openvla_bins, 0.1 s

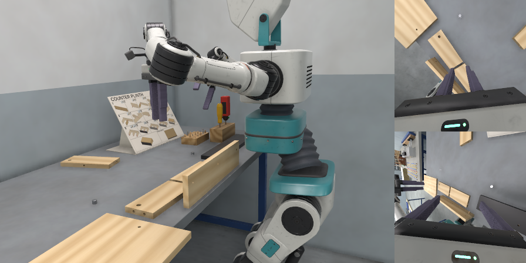R 18 -149 1416, -27 84 -48, 32 55 78, 126. L -122 -48 1043, 3 98 21, -58 -16 80, 36. Base. Camera 420, -3 -98 -21

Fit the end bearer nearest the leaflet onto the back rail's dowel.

128 128 128 128 128 128 250 128 128 128 128 128 128 71 128 128 138
